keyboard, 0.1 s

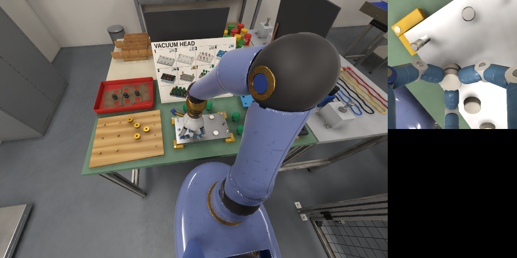R -13 598 348, -11 99 -8, 77 14 62, 19, tips 0 -19 132, 14 8 132, -16 8 132. Base. Head -9 57. Camera 635, 0 84 54, 100 0 0

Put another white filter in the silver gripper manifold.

> d1 f1 w1 x15
